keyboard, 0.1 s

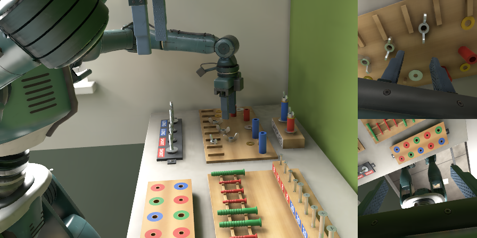R -50 104 651, 0 100 0, -18 0 -98, 110. L 128 427 1149, 0 100 0, 48 0 88, 46. Base. Camera 1333, -3 36 93, 100 7 0

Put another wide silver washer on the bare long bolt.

L> d16 f2 s6 e4
